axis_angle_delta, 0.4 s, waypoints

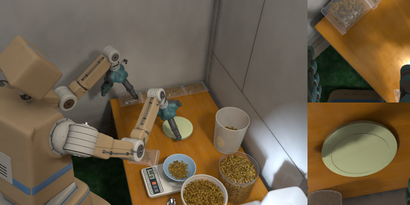R 760 -293 72, 36 -29 -89, 79 60 13, 156, tips 0 -112 170, 43 108 174, 14 108 174, -14 108 174, -43 108 174. L 703 45 191, 9 -5 -99, 9 -99 5, 156, tips 0 97 180, 43 -93 183, 14 -93 183, -14 -93 183, -43 -93 183. Camera -332 -806 1299, 64 39 -67, 51 -86 -1

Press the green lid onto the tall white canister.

right position: 1.9 -1.0 -4.2; rotation: 0.08 -0.89 0.46 0.2; thumb: 0.0 0.9 0.5; index: 0.0 -0.5 0.2; middle: 0.0 -0.5 0.2; ring: 0.0 -0.5 0.2; little: 0.0 -0.5 0.2
left position: 0.0 0.0 -0.1; rotation: -0.24 0.94 -0.24 0.1
